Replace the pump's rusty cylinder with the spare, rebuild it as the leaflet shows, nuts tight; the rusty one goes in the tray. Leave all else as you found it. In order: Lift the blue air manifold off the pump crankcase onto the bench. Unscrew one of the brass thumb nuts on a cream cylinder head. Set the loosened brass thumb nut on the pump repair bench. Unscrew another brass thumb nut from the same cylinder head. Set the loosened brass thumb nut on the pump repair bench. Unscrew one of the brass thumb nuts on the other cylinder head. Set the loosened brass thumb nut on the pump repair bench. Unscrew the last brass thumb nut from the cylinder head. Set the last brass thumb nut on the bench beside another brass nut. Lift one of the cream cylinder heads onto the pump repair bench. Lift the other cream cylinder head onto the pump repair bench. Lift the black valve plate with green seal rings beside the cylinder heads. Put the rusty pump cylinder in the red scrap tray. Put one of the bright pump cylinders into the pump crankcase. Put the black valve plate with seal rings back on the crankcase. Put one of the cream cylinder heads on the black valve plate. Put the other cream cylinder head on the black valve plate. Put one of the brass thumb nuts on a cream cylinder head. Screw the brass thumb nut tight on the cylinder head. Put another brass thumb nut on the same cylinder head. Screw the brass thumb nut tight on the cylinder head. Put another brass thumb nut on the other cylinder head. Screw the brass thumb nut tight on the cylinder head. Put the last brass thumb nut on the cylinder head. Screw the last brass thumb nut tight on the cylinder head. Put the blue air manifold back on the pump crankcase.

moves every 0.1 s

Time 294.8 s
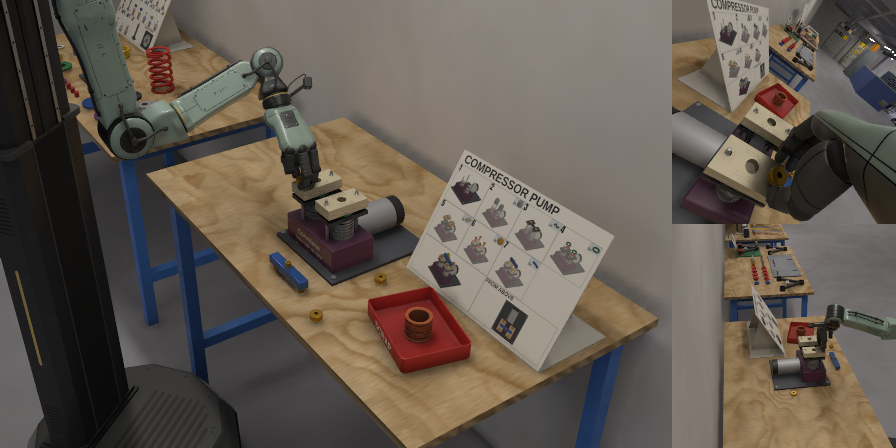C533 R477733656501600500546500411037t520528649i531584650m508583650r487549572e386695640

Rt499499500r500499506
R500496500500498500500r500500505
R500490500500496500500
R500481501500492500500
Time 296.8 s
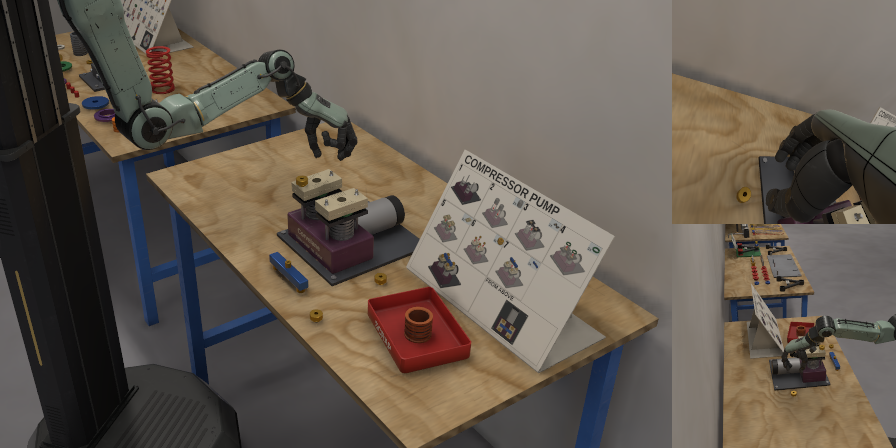C533 R493742702500600499600500501039t519527649i531585650m508585650r487548579e394694647

R500544500501482499500
R500542499501482500500
R500539499501483500500
R500532499501488499500
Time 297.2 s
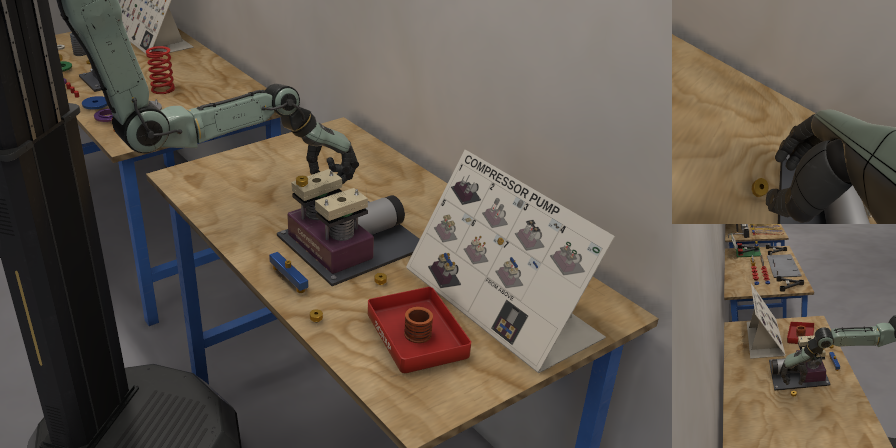C533 R493760703500600499596501528039t519527649i531585650m508585650r487548579e393694645

R499523498501493499500
R499514499501497500500
R499506499
hold
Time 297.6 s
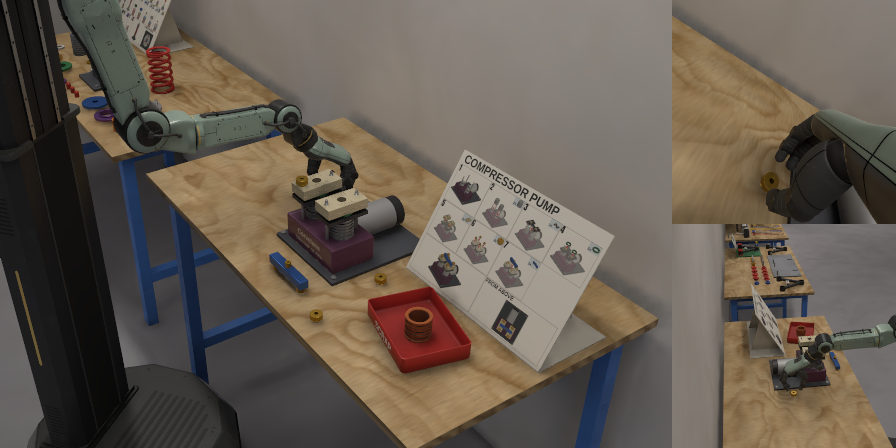C533 R493767702500600500594500534039t519527649i531585650m508585650r487548579e393694645

R500501499
hold
R500500500
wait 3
R501500500
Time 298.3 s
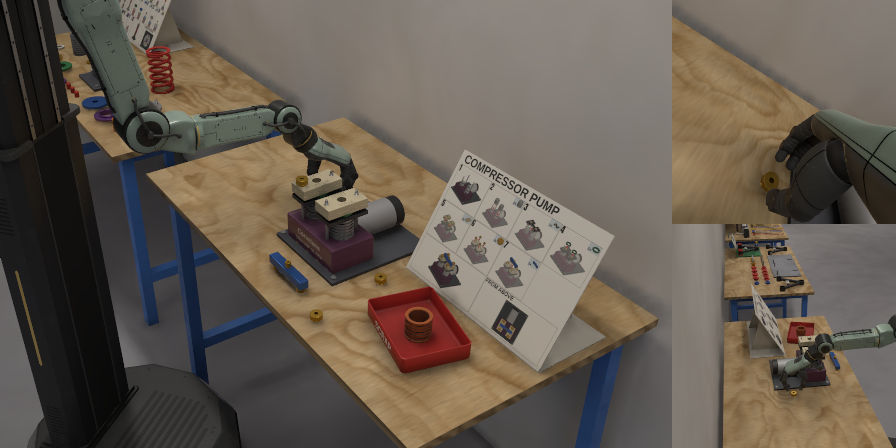C533 R493767702500600500594500534039t519527649i531585650m508585650r487548579e393694645

hold
hold
hold
R500503500
R499507500
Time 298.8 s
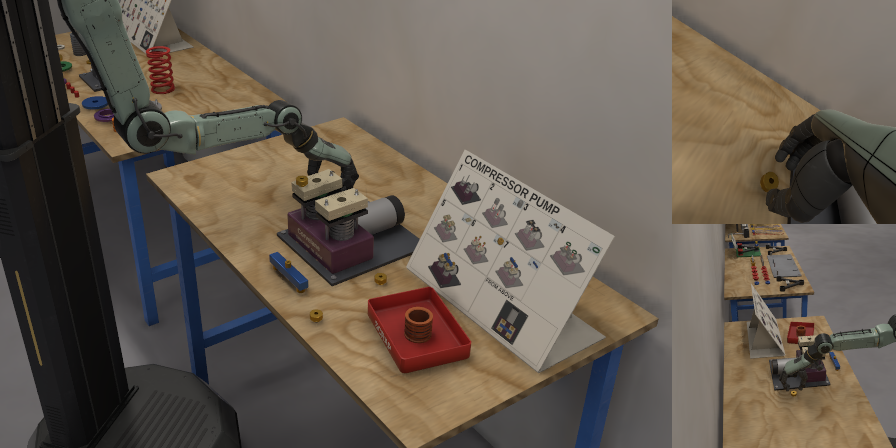C533 R493768702500600500594500534039t519527649i531585650m508585650r487548579e394694645

R500509500
R500511500t500502500i500499500m500498500
R500512500t500505500i500496500m500495500
R499512500t500508500i500492500m500492500
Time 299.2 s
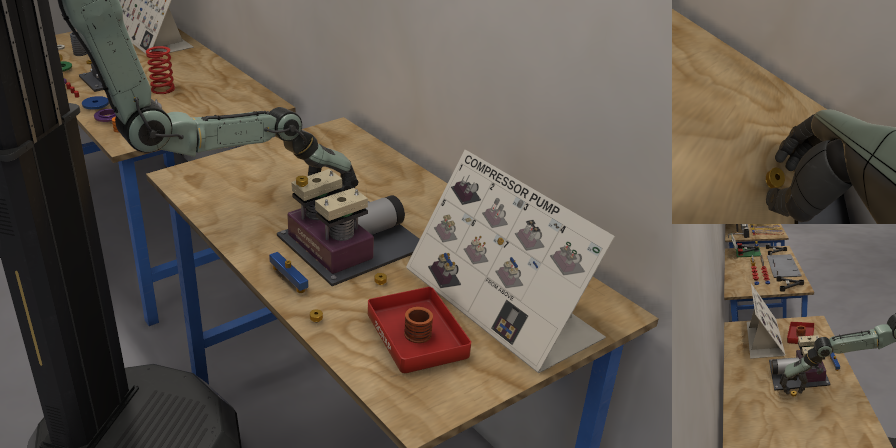C533 R493772702500600500594500534035t519529649i531584650m508583650r487548579e395694645

R500508500t500510500i500490500m500490500
R500503499t500509500i500490500m500495500
Rt500503500i500496500m500495500
Rt500502499i499499500m500499499
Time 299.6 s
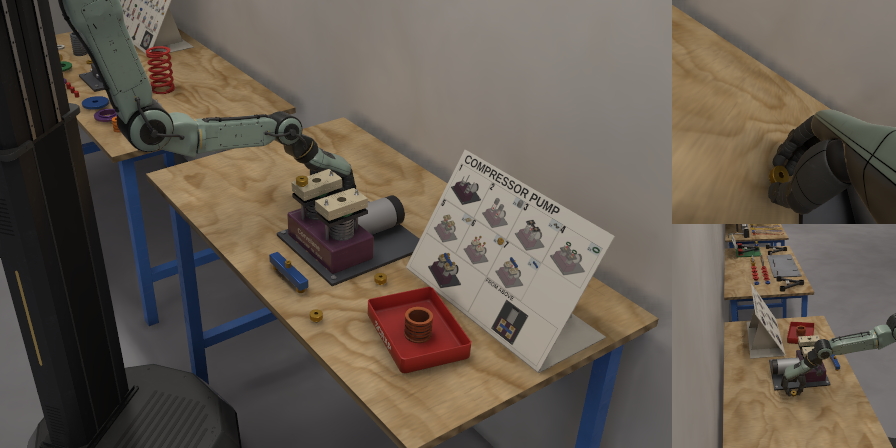C533 R493774702500600500594500534021t519536649i532576650m508575650r487548579e395694646

Rt501510496i498497498m500495497r500501498
Rt502517494i498493497m500493496r500500496
R500497500500498500500t502518495i499492497m500492497
R500491501500495500500i499491497r500500496
